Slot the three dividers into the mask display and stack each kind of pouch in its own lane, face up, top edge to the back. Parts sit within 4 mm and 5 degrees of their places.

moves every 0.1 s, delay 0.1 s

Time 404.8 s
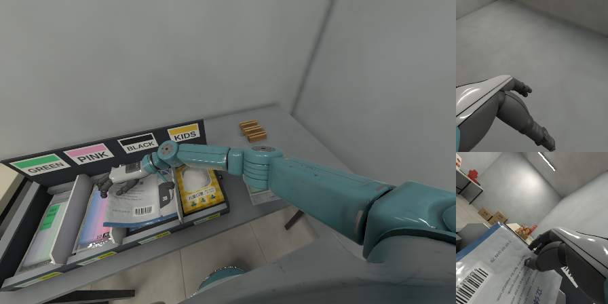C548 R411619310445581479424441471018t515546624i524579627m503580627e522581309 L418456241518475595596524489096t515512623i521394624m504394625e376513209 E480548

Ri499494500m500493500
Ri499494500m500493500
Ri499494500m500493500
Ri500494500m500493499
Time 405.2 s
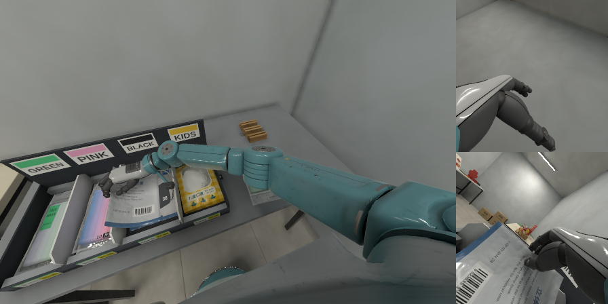C548 R411619310445581479424441471010t515547624i523572627m503571627e522581309 L418456241518475595596524489096t515512623i521394624m504394625e376513209 E480548

Ri500493500m501493499
Ri499493499m501493498
Ri499492499m501493499
Ri499492498m500493498
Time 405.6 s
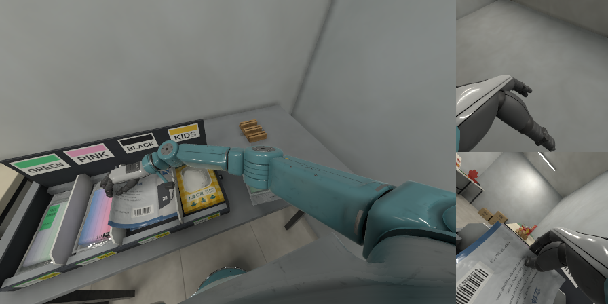C548 R411619310445581479424441471002t515546624i522563626m504562625e522581309 L418456241518475595596524489096t515512623i521394624m504394625e376513209 E480548

Ri499493498m500493498
Ri499492498m500493498
Rm500493498
Ri500493499m500493498
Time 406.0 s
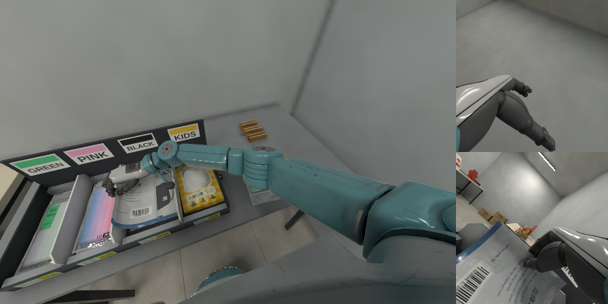C548 R411619310445581479424441471000t515543625i521559625m504556624e522581309 L418456241518475595596524489096t515512623i521394624m504394625e376513209 E480548

Ri500492498
Ri500492497
Rm501497498
hold
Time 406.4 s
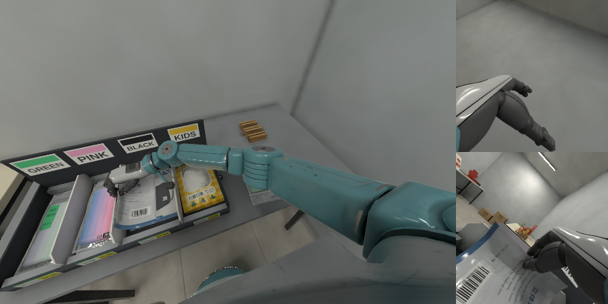C548 R411619310445581479424441471000t516540626i522554625m504552623e522581309 L418456241518475595596524489096t515512623i521394624m504394625e376513209 E480548

Ri499495498
hold
hold
R501498500501500498500
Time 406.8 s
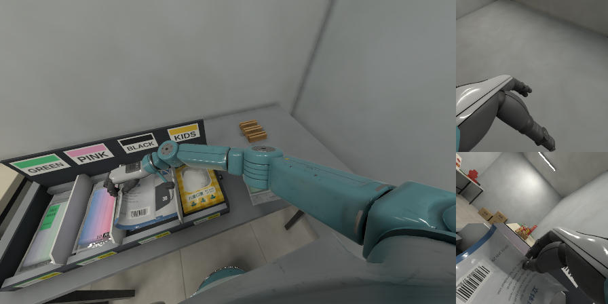C548 R411619310445581480424441471000t515539626i521554624m505552623e522581309 L418456241518475595596524489096t515512623i521394624m504394625e376513209 E480548

R503495501501500496500
R506491503502500493500
R510487504503500490500
R512483505504500487500
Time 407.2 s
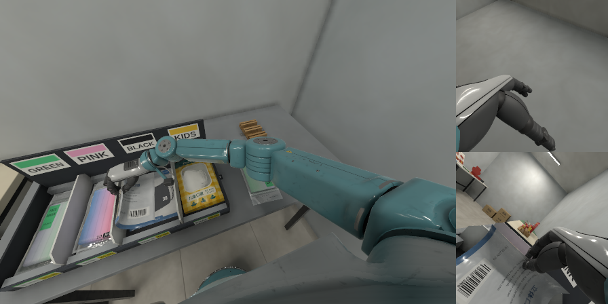C548 R414616311453587482419450469000t515540626i521554624m505552622e524574314 L418456241518475595596524489096t515512623i521394624m504394625e376513209 E480548

R514481505505500486500e504454519
R515479505505500486500
R516478506505500486500
R515476506505500486500
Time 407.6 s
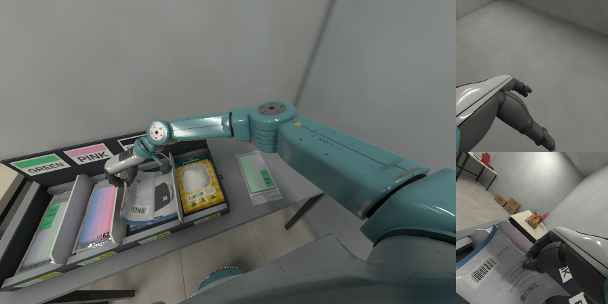C548 R420609313470595489411468467000t515540626i521554624m505551622e525559320 L418456241518475595596524489096t515512623i521394624m504394625e376513209 E480548

R513475505504500487500
R508475503504500489500
R503476501503500491500
R500481499502500493500
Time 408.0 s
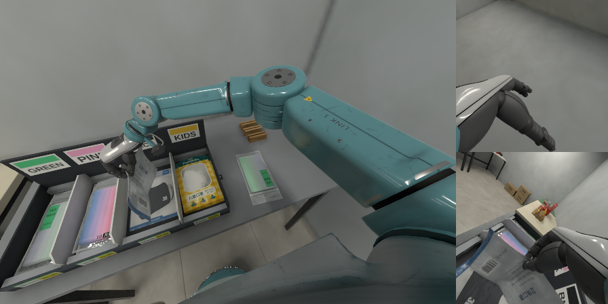C548 R426597315488599496407487465000t515540626i521554624m505551622e523540321 L418456241518475595596524489096t515512623i521394624m504394625e376513209 E480548

R498488499501500496500
R498494499501500498500
hold
hold
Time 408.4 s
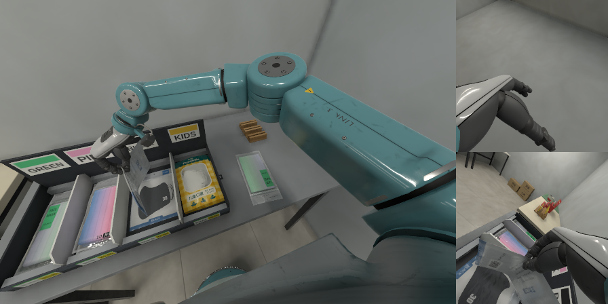C548 R425593315492600497407492465000t515540626i521554624m505551622e521537319 L418456241518475595596524489096t515512623i521394624m504394625e376513209 E480548

hold
hold
hold
hold
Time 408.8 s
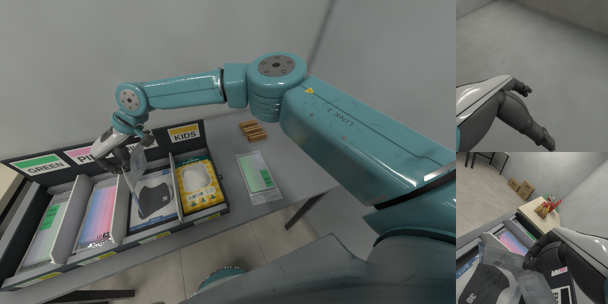C548 R425594315492600497407492465000t515540626i521554624m505551622e521537319 L418456241518475595596524489096t515512623i521394624m504394625e376513209 E480548

hold
hold
hold
hold
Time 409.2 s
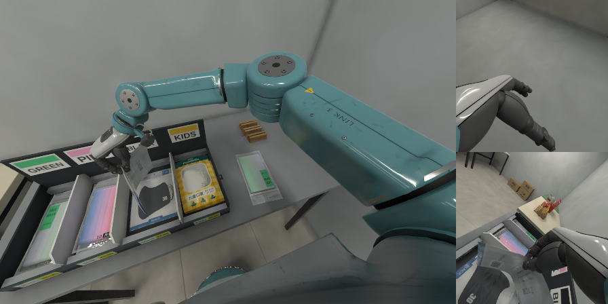C548 R425594315492600497407492465000t515540626i521554624m505551622e521537319 L418456241518475595596524489096t515512623i521394624m504394625e376513209 E480548

hold
hold
hold
hold
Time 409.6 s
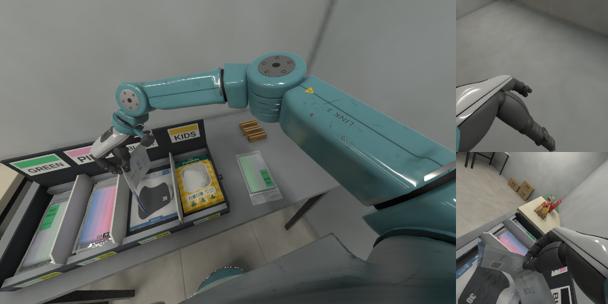C548 R425594315492600497407492465000t515540626i521554624m505551622e521537319 L418456241518475595596524489096t515512623i521394624m504394625e376513209 E480548

hold
hold
hold
hold
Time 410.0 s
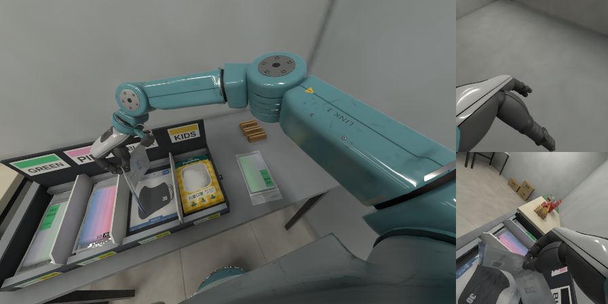C548 R425594315492600497407492465000t515540626i521554624m505551622e521537319 L418456241518475595596524489096t515512623i521394624m504394625e376513209 E480548

hold
hold
hold
hold
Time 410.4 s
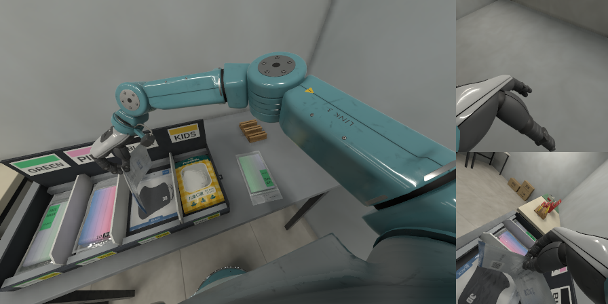C548 R425594315492600497407492465000t515540626i521554624m505551622e521537319 L418456241518475595596524489096t515512623i521394624m504394625e376513209 E480548

hold
hold
hold
hold
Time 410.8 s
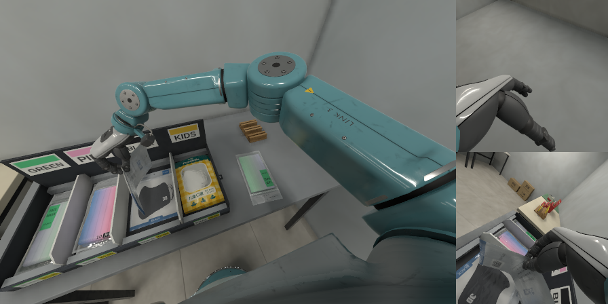C548 R425594315492600497407492465000t515540626i521554624m505551622e521537319 L418456241518475595596524489096t515512623i521394624m504394625e376513209 E480548

hold
hold
hold
hold
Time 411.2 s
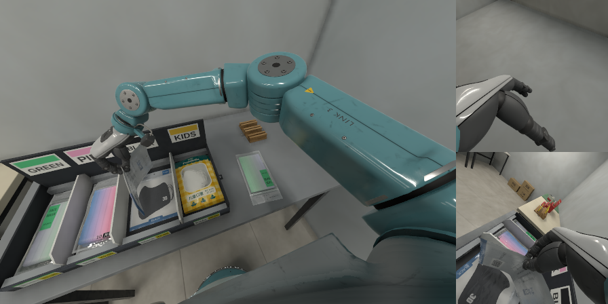C548 R425594315492600497407492465000t515540626i521554624m505551622e521537319 L418456241518475595596524489096t515512623i521394624m504394625e376513209 E480548

hold
hold
hold
hold
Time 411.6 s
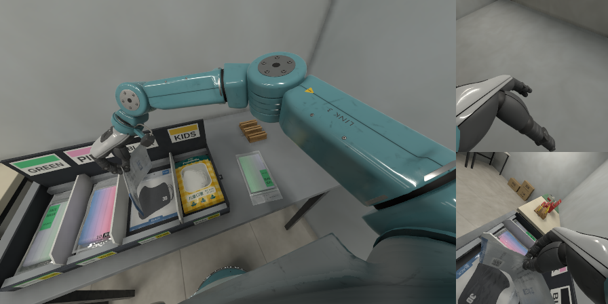C548 R425594315492600497407492465000t515540626i521554624m505551622e521537319 L418456241518475595596524489096t515512623i521394624m504394625e376513209 E480548

hold
hold
hold
hold
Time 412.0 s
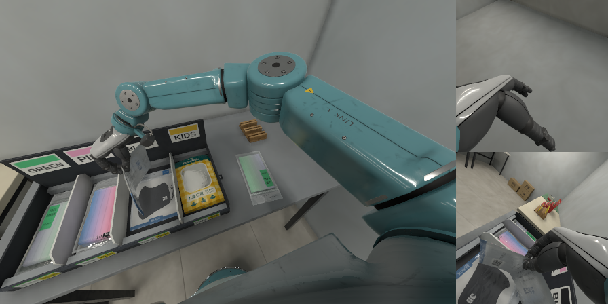C548 R425594315492600497407492465000t515540626i521554624m505551622e521537319 L418456241518475595596524489096t515512623i521394624m504394625e376513209 E480548

hold
hold
hold
hold
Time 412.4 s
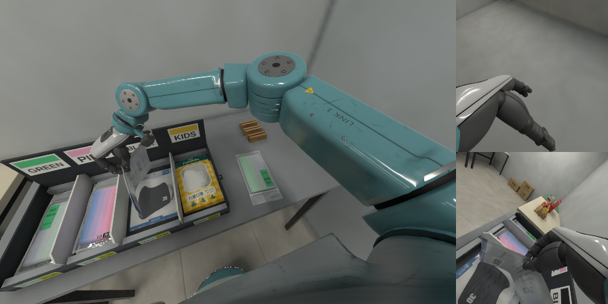C548 R425594315492600497407492465000t515540626i521554624m505551622e521537319 L418456241518475595596524489096t515512623i521394624m504394625e376513209 E480548

hold
R501500501499499502500
R503501502497498504500
R506502503495497507500
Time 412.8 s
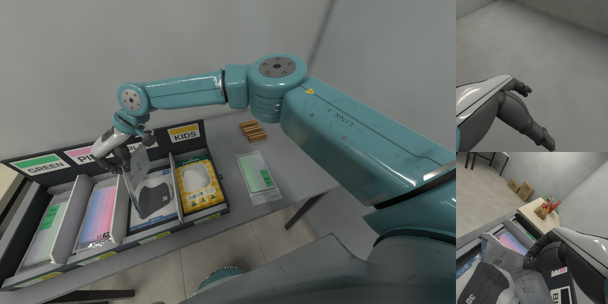C547 R426594315490599496407490465000t515540626i521554624m505551622e521538320 L418456241518475595596524489096t515512623i521394624m504394625e376513209 E480548

R508503502494495509500
R509503502493495510500
R509503503492495511500
R509504504492495511500
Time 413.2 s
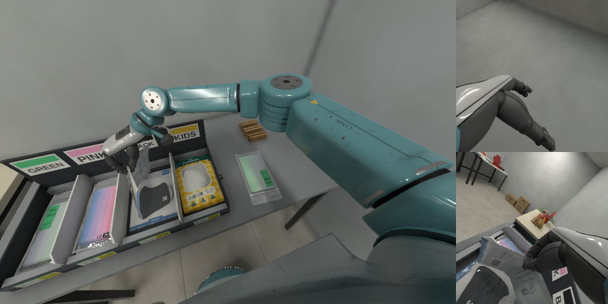C548 R428595316478596486412474461000t515540626i521554624m505551622e528547323 L418456241518475595596524488096t515512623i521394624m504394625e376513209 E480548

R509504504492495511500
R509505503493496512500
R509505503494498513500
R509506503495499513500
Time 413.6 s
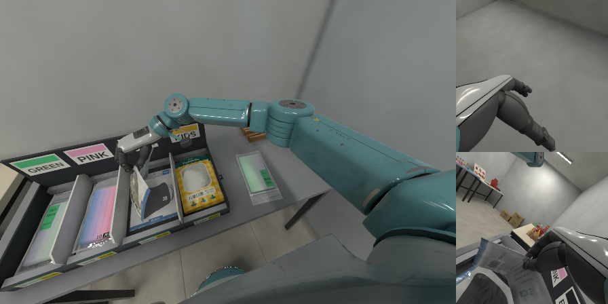C548 R432596317460588472422452459000t515540626i521554624m505551622e537563324 L418456241518475595596524488096t515512623i521394624m504394625e376513209 E480548

R509506503495500513500
R509507503495500513500
R508507503495500512500
R506505503496500509500
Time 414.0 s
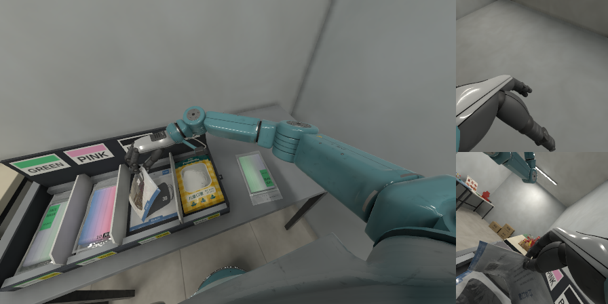C548 R435598318446578467432437463000t515540626i521554624m505551622e542572322 L418456241518475595596524488096t515512623i521394624m504394625e376513209 E480548

R504503501498500506500
R502501501499500503500
hold
hold
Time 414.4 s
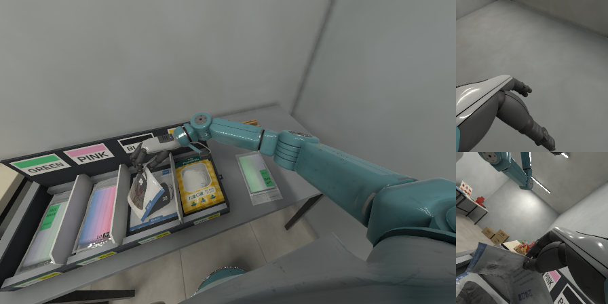C548 R436599319441572465437431465000t515540626i521554624m505551622e544578320 L418456241518475595596524489096t515512623i521394624m504394625e376513209 E480548

R500501499500500500500
hold
R500500500
hold
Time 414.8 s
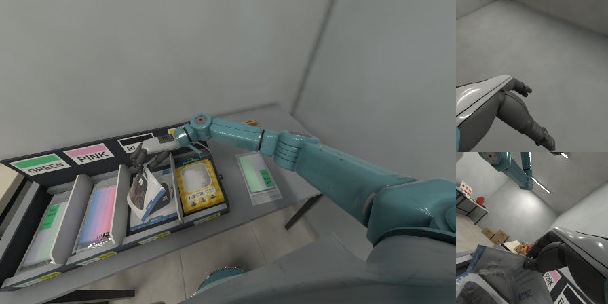C548 R436599319440572465437431465000t515540626i521554624m505551622e544578320 L418456241518475595596524489096t515512623i521394624m504394625e376513209 E480548

hold
hold
hold
hold
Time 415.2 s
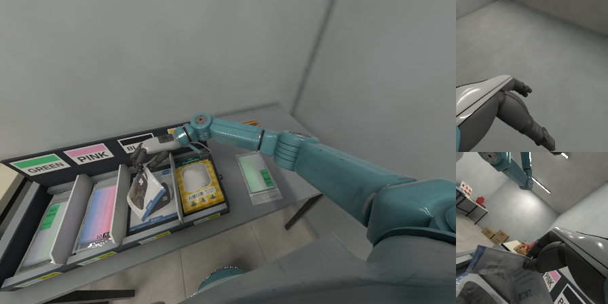C548 R436599319441572465437431465000t515540626i521554624m505551622e544578320 L418456241518475595596524489096t515512623i521394624m504394625e376513209 E480548

hold
hold
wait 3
R500503500500500503500
R501506500499501505500
